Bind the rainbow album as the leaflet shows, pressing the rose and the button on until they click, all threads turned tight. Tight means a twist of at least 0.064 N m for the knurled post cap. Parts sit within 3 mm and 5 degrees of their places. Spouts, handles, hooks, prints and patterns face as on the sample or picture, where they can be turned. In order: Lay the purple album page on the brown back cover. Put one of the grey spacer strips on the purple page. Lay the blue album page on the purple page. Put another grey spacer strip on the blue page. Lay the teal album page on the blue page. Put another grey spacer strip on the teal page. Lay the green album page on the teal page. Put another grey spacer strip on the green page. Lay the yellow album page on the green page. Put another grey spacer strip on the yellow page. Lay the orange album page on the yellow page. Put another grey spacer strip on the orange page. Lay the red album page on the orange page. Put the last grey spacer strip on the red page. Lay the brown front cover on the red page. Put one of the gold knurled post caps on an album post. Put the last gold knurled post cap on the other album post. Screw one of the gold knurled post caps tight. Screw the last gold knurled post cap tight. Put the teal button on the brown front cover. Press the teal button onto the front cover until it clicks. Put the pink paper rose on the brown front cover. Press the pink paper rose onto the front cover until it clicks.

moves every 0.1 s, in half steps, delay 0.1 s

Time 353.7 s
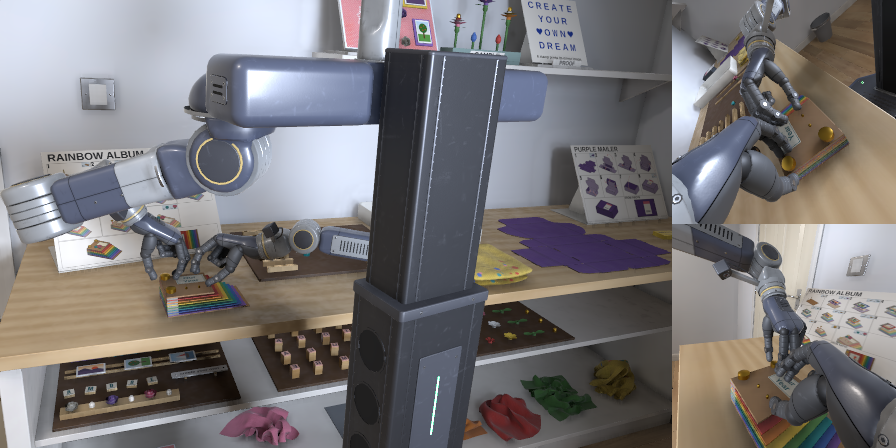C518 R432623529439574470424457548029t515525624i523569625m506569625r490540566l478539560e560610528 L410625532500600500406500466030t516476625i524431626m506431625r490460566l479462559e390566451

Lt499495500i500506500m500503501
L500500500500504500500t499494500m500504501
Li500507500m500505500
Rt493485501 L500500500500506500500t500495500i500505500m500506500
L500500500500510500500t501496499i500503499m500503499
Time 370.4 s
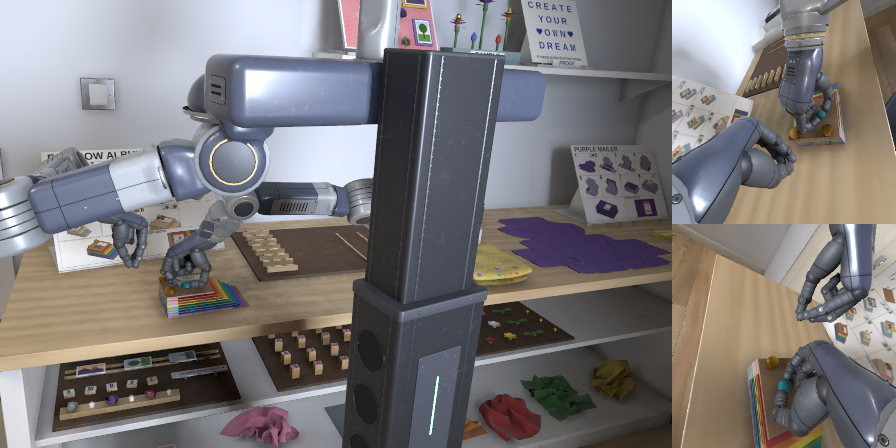C518 R424627522500600500402500520009t518529606i518563608m506544567r490542560l478540554e519584556 L397613518500600500444500417000t515457624i524450625m506449625r490459560l479460554e393560422

R524468520m500500505r500500503l500499504e520490518 L531484469
R544478540i499507500m500500506r499500503e546498524 L550498479
R561488557l501500504e571506528 L566508494498498498500
R572494568500498500500r500500502l501500502e587508526 L576516515
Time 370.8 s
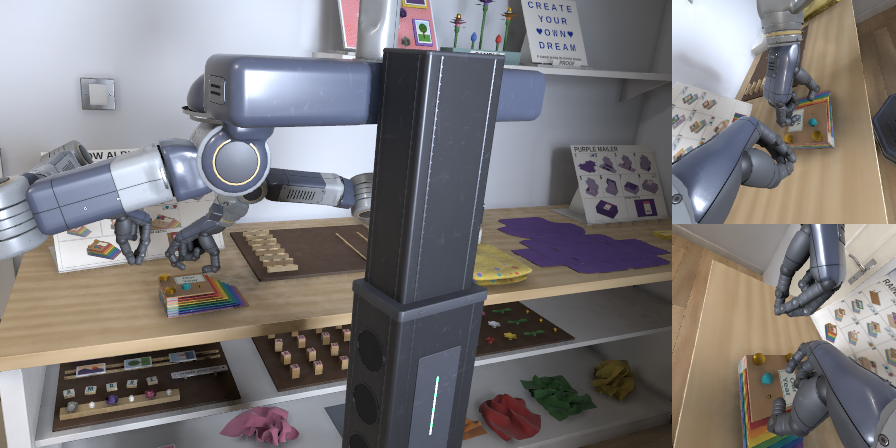C518 R431620528500600500402500520024t517520606i517574608m506544572r490542563l478539557e528582562 L404610512500600500445500417000t515457624i524450625m506449625r490459560l479460554e395559416

R579492575m500500501e596504521 L579518531
R584492581l500500501e604500517 L567516532
R586492583r500499501e605496510 L553514527
R586494583500498500500e605494502 L538514523
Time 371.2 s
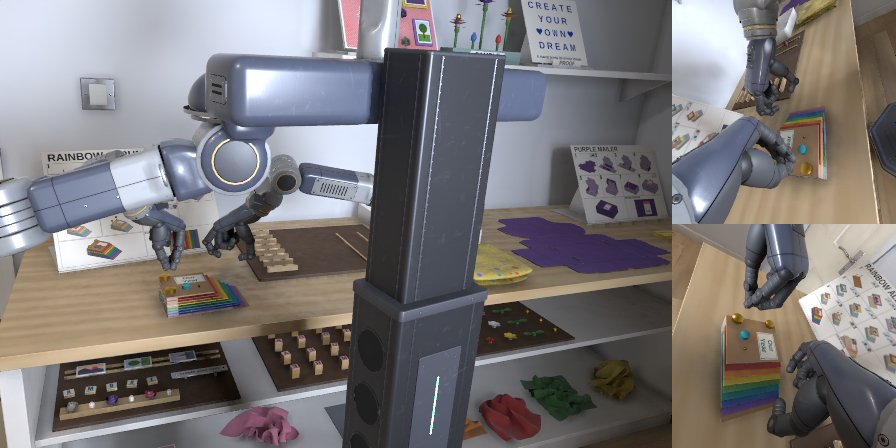C518 R449619546500600500402500519024t517519606i517574608m506544574r490542564l479539559e551583565 L420614518501600499445500417000t515457624i524450625m506448625r490459560l479460554e393560422

R586494583r500499501e600490495 L528514516
R586494583500498498500r500499501e593486487 L515520507
R586496584500496498500e587484484 L506524501
R584504585e578486479 L502516500
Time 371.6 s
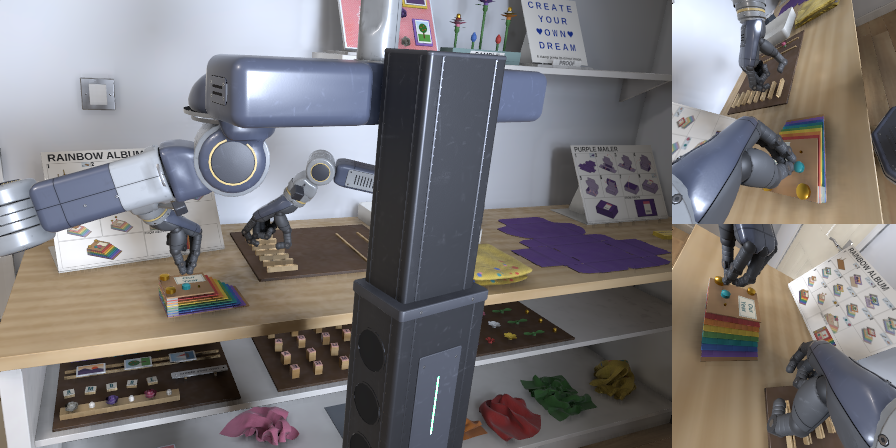C518 R466617562500600500402500518024t517519606i517574608m506544574r490540565l478539560e568581563 L424617521501600499445500416000t515457624i524450625m506449625r490459560l479460554e392562425

R582510583500496500500e568488476
R586512581500496500500e560490472
R591512576500496498500e554492471
R593510572e546494472
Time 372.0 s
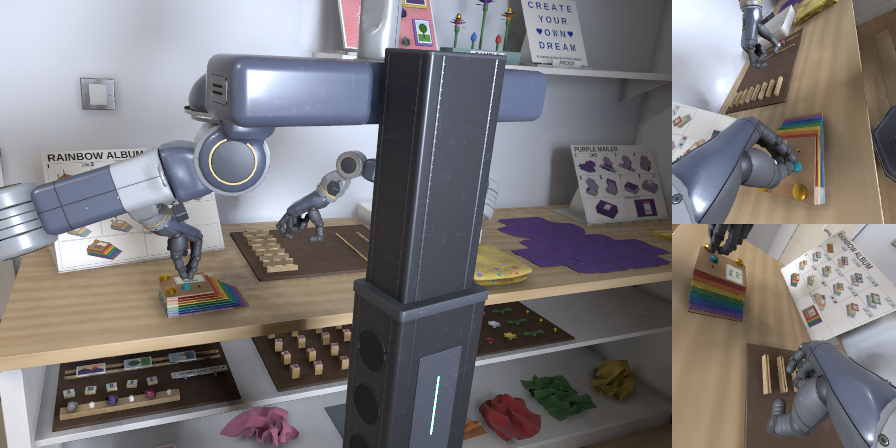C518 R487620583500600500401500515024t517519606i517574608m506544574r490540566l478539560e588578556 L424619521501600500445500416000t515457624i524450625m506449625r490459560l479460554e393563425

R593508572500498500500e540492474
R595506572e532492479
R597506571502498500500e525492486
R595504570502496500500e517490492
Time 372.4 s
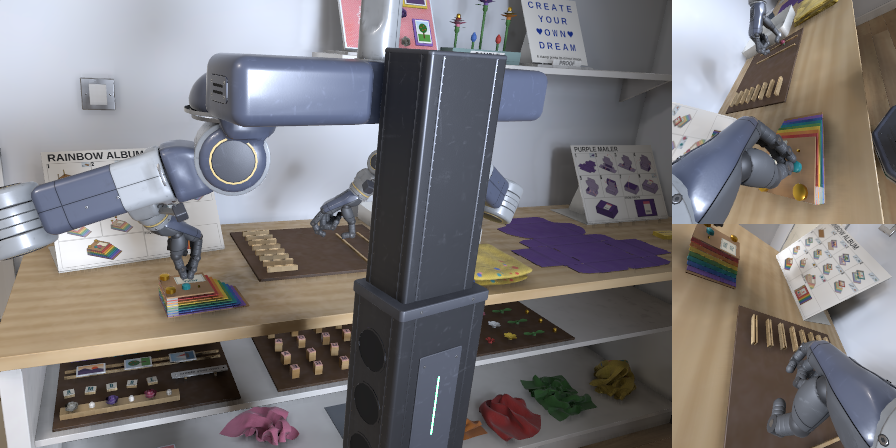C518 R508622599500600499401500514024t517519606i517574608m506544574r490540566l478539560e596577550 L424619521501600500445500416000t515457624i524450625m506448625r490459560l479460554e393563425

R590504566e510488499
R584504561e504488504
R575504553e501488508
R560514541
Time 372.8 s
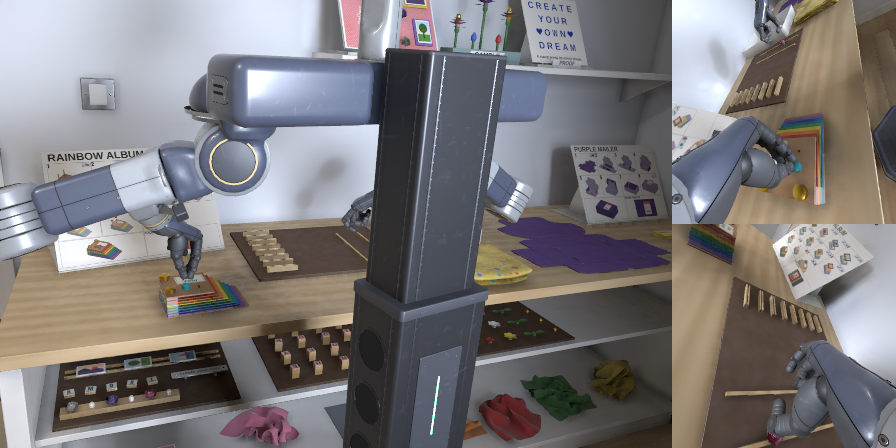C518 R526623612499600500401499512024t517519606i517574608m506544574r490540566l478539560e597575550 L424619521501600500445500416000t515457624i524450625m506448625r490459560l479460554e393563425

R543522528500498498500
R524528516
R509528507
R502518500 L500500498
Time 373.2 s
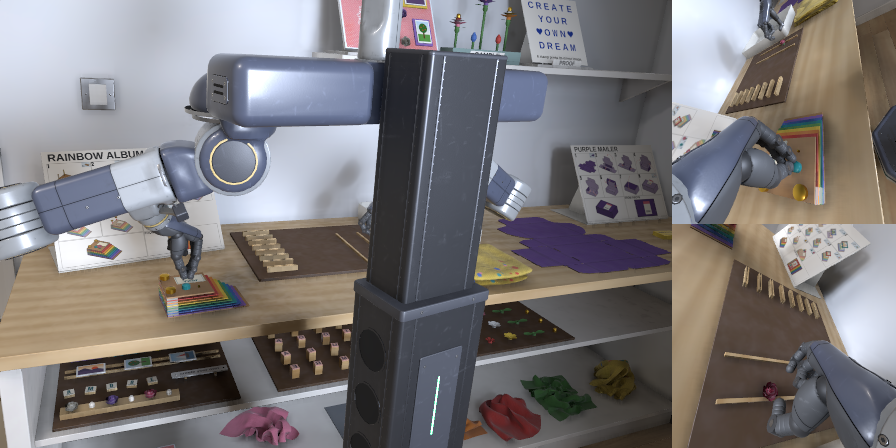C518 R536627619500600499401500511024t517519606i517574608m506544574r490540566l478539560e596575551 L425619521501600500445500416000t515457624i524450625m506448625r490459560l479460554e393563425

hold
hold
hold
hold
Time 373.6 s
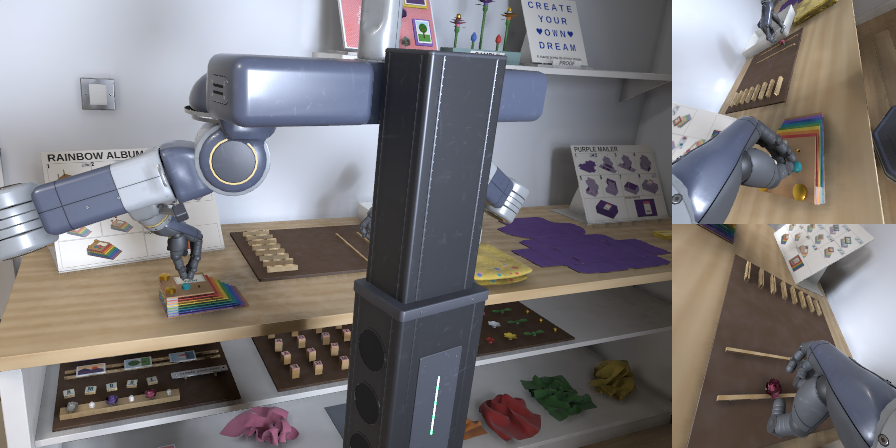C518 R536630619500600500401500511024t517519606i517574608m506544574r490540566l478539560e595576551 L424619521501600500445500416000t515457624i524450625m506449625r490459560l479460554e393563425

hold
R498498498
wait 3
R502516496 L502510498500502500500
R501534494 L502520498
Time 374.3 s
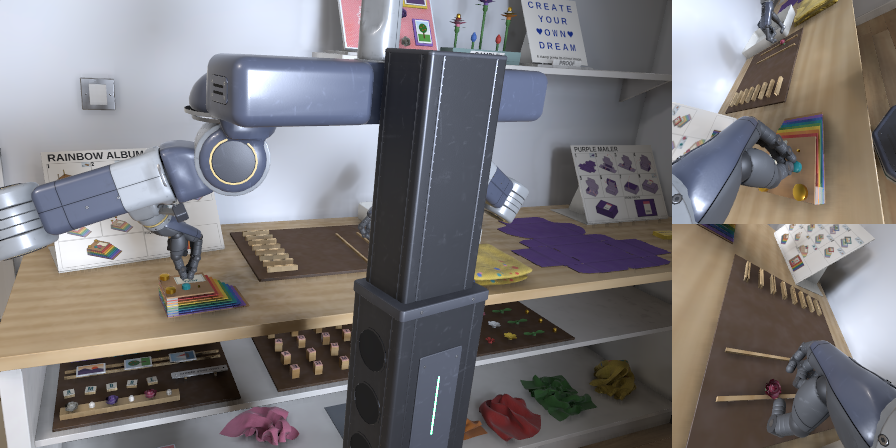C518 R536630619500600500401500511024t517519606i517574608m506544574r490540566l478539560e595577551 L424620521501600500445500417000t515457624i524450625m506448625r490459560l479460554e393563426

R500536496502500500500 L500520500500502502500
R498528498 L500516500
R500516498 L500516498
L500520496t501493498i499506498m500501500r500500501l500500501
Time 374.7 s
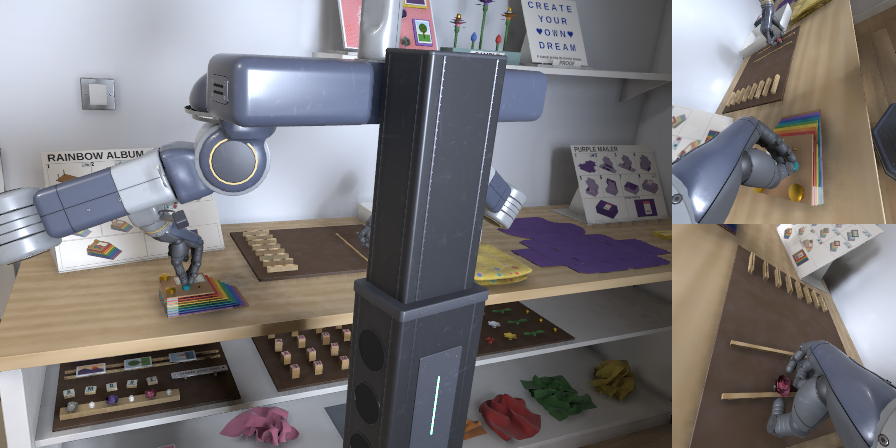C518 R536637619500600500401500511024t517519606i517574608m506544574r490540566l478539560e594579550 L425623522500600500444500417000t515458624i524450625m506450624r490459560l479460554e393565426

L500524498r500500502
L500530498
Ll501500501
L498532496
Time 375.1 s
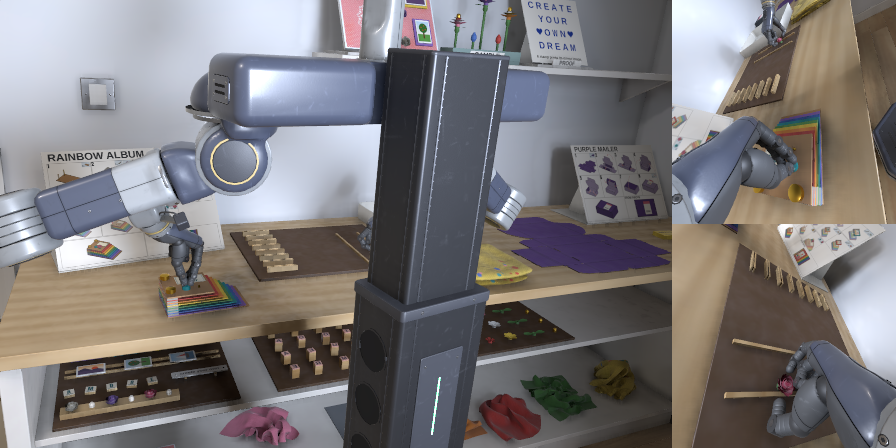C518 R536637618500600501401500511024t517519606i517574608m506544574r490540566l478539560e593580550 L425623522499600501444500417000t515458624i524452625m506450623r490459562l478460555e393565426

hold
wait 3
R496500502
R496500504
hold
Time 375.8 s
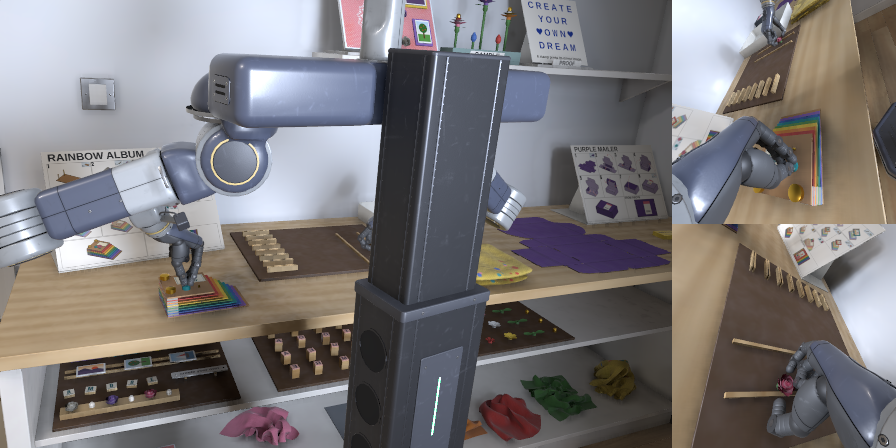C518 R536638619500600501401500511024t517519606i517574608m506544574r490540566l478539560e593580550 L425623522499600500444500417000t515458624i525452625m506450623r490459562l479460556e393565426

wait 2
Rt500504500i500495500
hold
Ri500495500
Rt500503500i500495500 Lr500500499
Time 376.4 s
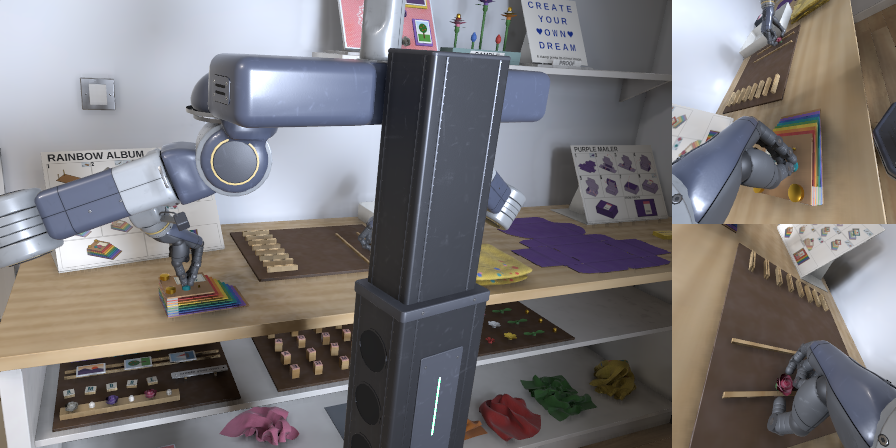C518 R536637619500600501401500511019t517523606i517570608m506544574r490540566l478539560e593580550 L425623522499600500444500417000t515458624i525452625m506450623r490459562l479460556e393565426

Ri500495500 Ll500500499
Rt501503500i501495500
Rt501503500i501495500 Lr500500499l500500499
Rt500499500i500499500 Lr500500499l500500499
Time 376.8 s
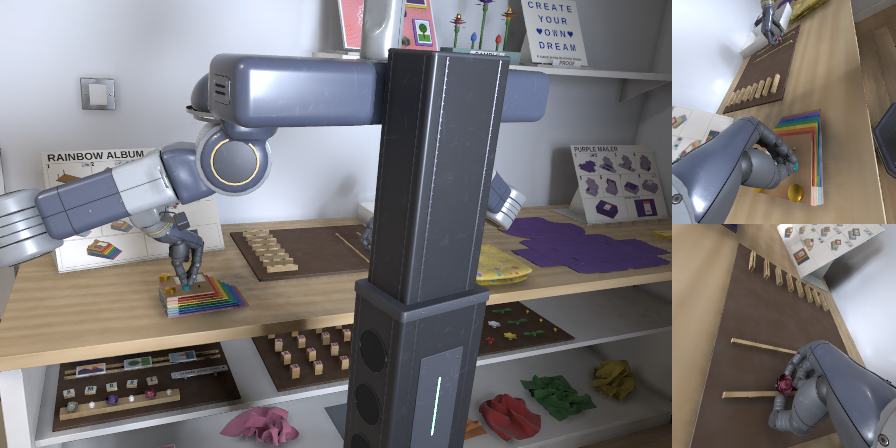C518 R536637619500600501401500511014t517525606i517565608m506544574r490540566l478539560e593580550 L425623522499600500444500417000t515458624i525452625m506450623r490459561l479460555e393565426

Rt499501499i500498499m500500499r500500499l500500499 Lr500499498
Rt500504498i501496497m500500497r500500497l501500497
Ri501496498 L498522496l500499499
Rt501504499i501495499m500500497r500500497 L498504496
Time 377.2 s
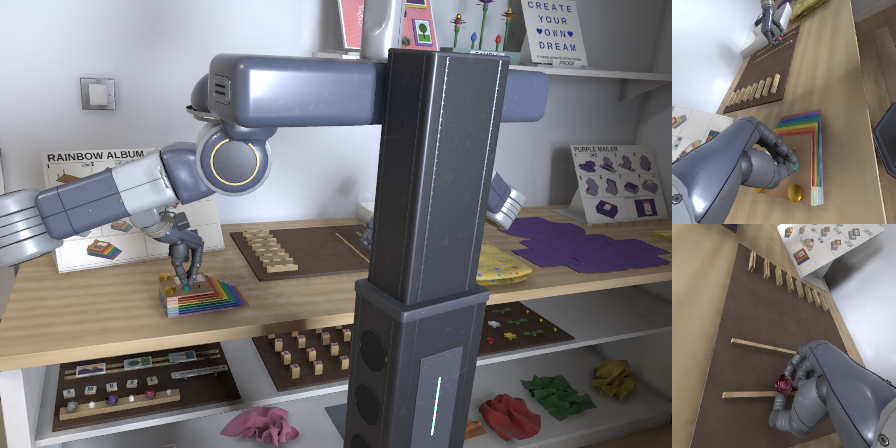C518 R536637619500600501401500511012t517527606i518564607m506544572r490540564l479539558e593580550 L425623521499600500444500417000t515458624i525452625m506450623r490458559l479460554e393565426

R496490498i500495499m500500497r500500497l501500498e506490501 L496486496500500498500e498488496
R498470496t500503499m500500497l501500498e510484503 L492466497i498502499
R491462487m500500497r500500497l500500498e512488497 L481460494t501492498m499503499r499500499l500500499
R479468472500502502500m500500497r500500497l500500498e511496493 L463472491r499499498l500500498
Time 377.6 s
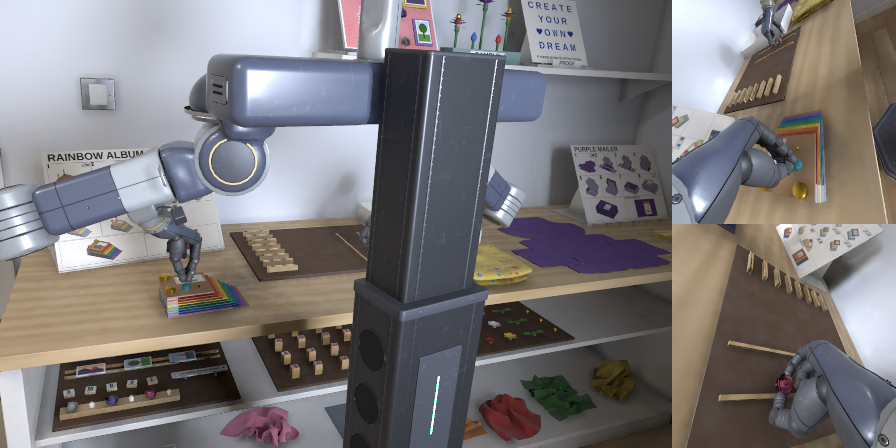C518 R535635619500600500401500511012t518527606i517565608m506544569r490540561l479539556e594578550 L423620522500600500444500417000t515457624i525451625m506449624r490458559l478459554e392563426

R462478459e509502487 L443484491r500499498l500499498
R445482449500504500500m500500497r500501498l500501498e507506487 L425490489t501493497r500499498
R432482438e505508488 L421492489
R423480427500504500500e501510492 L431492490
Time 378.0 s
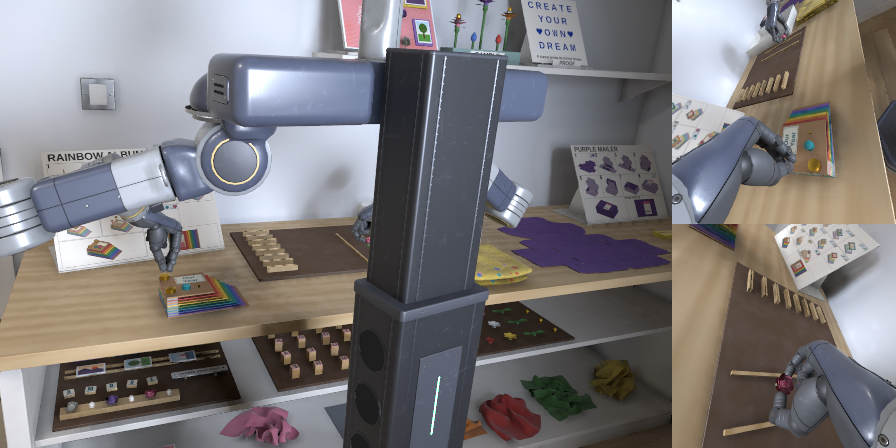C518 R525629610500600501401500513011t518528606i517565608m506544565r491540558l479540553e597579547 L409615520500600500444500417000t515456624i524450625m506449625r490457557l478458552e393561422

R416478419500506500500m500501498r499501499l500501499e496508496 L447494491t501498499i499502499m501501499
R414478417498506502500e490506505 L461496494r500501502l501501501
R412480418498506502500 L478498496l501501502
R412480418500508500500t499502498i501494497r500501499l500501499 L492498499m500501500r500501503l501501502
